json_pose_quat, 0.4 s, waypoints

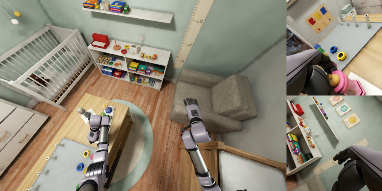R 408 -369 1163, 42 -38 -82, 89 2 45, 96, tips 15 -12 123, 26 105 124, 5 106 125, -16 106 122, -40 102 103. L 392 360 923, 2 -3 -100, 77 -64 3, 50, tips 15 -13 124, 23 -79 125, 5 -78 125, -11 -40 62, -27 -38 57. Base. Camera 224 -12 1800, 48 -9 -87, -19 -98 0
{"right": {"position": [0.408, -0.369, 1.163], "rotation": [0.297, 0.700, 0.649, 0.026], "gripper": 0.096, "thumb": [0.015, -0.012, 0.123], "index": [0.026, 0.105, 0.124], "middle": [0.005, 0.106, 0.125], "ring": [-0.016, 0.106, 0.122], "little": [-0.040, 0.102, 0.103]}, "left": {"position": [0.392, 0.360, 0.923], "rotation": [0.018, 0.905, 0.425, 0.001], "gripper": 0.050, "thumb": [0.015, -0.013, 0.124], "index": [0.023, -0.079, 0.125], "middle": [0.005, -0.078, 0.125], "ring": [-0.011, -0.040, 0.062], "little": [-0.027, -0.038, 0.057]}, "base": [0.000, 0.000, 0.000]}

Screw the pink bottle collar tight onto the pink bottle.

{"left": {"position": [0.392, 0.360, 0.922], "rotation": [0.014, 0.999, 0.039, 0.009], "gripper": 0.047, "thumb": [0.015, -0.016, 0.124], "index": [0.023, -0.078, 0.125], "middle": [0.005, -0.075, 0.125], "ring": [-0.011, -0.040, 0.063], "little": [-0.027, -0.038, 0.056]}}
